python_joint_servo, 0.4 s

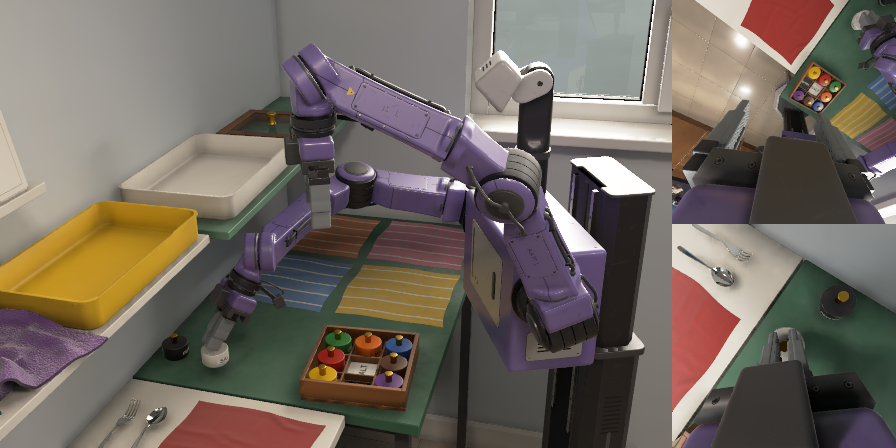R joints 100 21 77 75 -83 -65 58, 684 -33 849, 54 20 -82, 35 -94 0, 14. L joints 161 10 27 50 47 -155 81, 474 215 1231, 0 0 -100, 0 -100 0, 94. Torso joints 593. Base. Camera 558 1340 1709, -9 -91 -41, -99 11 -3
right.servo_j([1.751, 0.362, 1.344, 1.315, -1.444, -1.130, 1.016])
right.gripper.move(0.014)
left.servo_j([2.801, 0.168, 0.475, 0.869, 0.818, -2.700, 1.414])
left.gripper.move(0.094)
torso.move(0.593)
base.move(0.000, 0.000, 0.000)

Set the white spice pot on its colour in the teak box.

right.servo_j([1.860, 0.494, 1.344, 1.679, -1.450, -1.193, 1.177])
right.gripper.move(0.000)
left.servo_j([2.802, 0.169, 0.476, 0.871, 0.816, -2.697, 1.412])
base.move(0.000, 0.000, 0.001)
